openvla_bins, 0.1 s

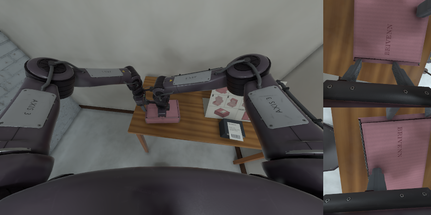R 2 41 720, 0 45 89, -2 -89 45, 0. L -118 -15 770, 17 56 81, 2 82 -57, 70. Base. Head 0 55. Camera 712, 0 -57 -82

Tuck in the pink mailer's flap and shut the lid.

128 129 130 128 128 128 5 128 128 128 128 128 128 163 128 128 128 128 128
